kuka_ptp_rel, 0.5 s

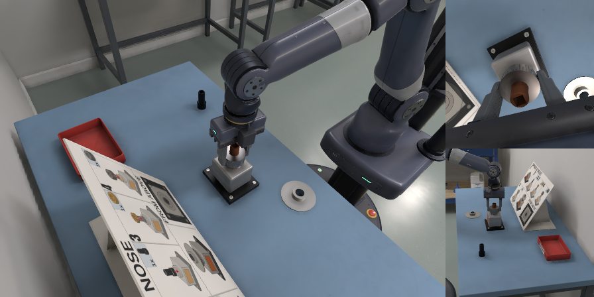R joints 15 35 73 0 72 84, 541 -130 105, 0 0 -100, -99 16 0, 54. Torso joints 443. Camera 837 156 612, -43 -48 -76, -78 62 6

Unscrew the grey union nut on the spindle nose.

PTP_REL {A1 0.03, A2 -0.04, A3 0.02, A4 0.05, A5 -0.17, A6 -58.47}
GRIP(41.5)
